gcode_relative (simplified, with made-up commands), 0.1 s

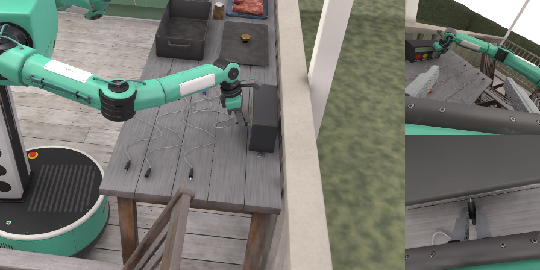R 826 -238 53, 34 -5 -94, -13 -99 0, 12. L 453 177 328, 37 -93 -8, -89 -38 25, 110. Base. Camera 598 -1526 1054, 6 77 -64, 100 -3 5

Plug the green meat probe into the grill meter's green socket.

T1 G91 G1 X3.7 Y-0.3 Z-0.3 A0.0 B0.0 C0.0 S0.0
